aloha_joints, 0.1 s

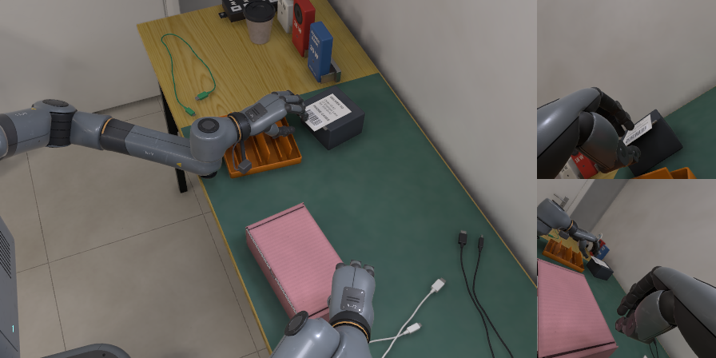R joints 50 62 -39 94 113 -41 -39, 670 -131 908, 25 44 -87, 43 75 50, 3, tips 17 37 124, 24 56 124, 6 57 125, -13 57 121. L joints 26 48 -36 93 -28 -51 87, 724 306 856, 67 21 -71, -67 -22 -70, 24, tips 17 -27 124, 25 -67 125, 6 -68 124, -14 -68 121. Torso joints 520. Base. Camera 401 -571 1861, 17 58 -79, 96 -28 0
[0.452, 0.841, -0.634, 1.618, -0.481, -0.883, 1.522, 0.25, 0.017, -0.027, 0.124, 0.025, -0.067, 0.125, 0.006, -0.068, 0.124, -0.014, -0.068, 0.121, 0.864, 1.075, -0.681, 1.642, 1.964, -0.712, -0.672, 0.03, 0.017, 0.037, 0.124, 0.024, 0.056, 0.124, 0.006, 0.057, 0.125, -0.013, 0.057, 0.121, 0.520, 0.000, 0.000, 0.000]

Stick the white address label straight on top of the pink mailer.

[0.494, 0.821, -0.653, 1.522, -0.496, -0.833, 1.553, 0.26, 0.016, -0.026, 0.124, 0.025, -0.067, 0.125, 0.006, -0.068, 0.124, -0.015, -0.068, 0.121, 0.862, 1.074, -0.681, 1.642, 1.963, -0.711, -0.674, 0.03, 0.017, 0.037, 0.124, 0.024, 0.057, 0.124, 0.006, 0.057, 0.125, -0.014, 0.057, 0.121, 0.521, 0.000, 0.000, 0.000]
